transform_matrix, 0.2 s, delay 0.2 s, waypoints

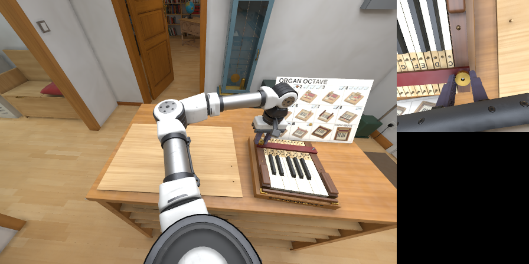R 676 -236 988, 0 0 -100, -6 100 0, 27. Base. Camera 251 6 1459, 70 5 -71, 7 -100 0
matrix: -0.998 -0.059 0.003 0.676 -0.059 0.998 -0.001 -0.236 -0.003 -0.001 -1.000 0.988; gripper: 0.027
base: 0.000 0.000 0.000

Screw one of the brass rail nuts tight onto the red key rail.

matrix: -0.601 0.799 0.010 0.676 0.799 0.601 -0.005 -0.236 -0.010 0.005 -1.000 0.988; gripper: 0.000
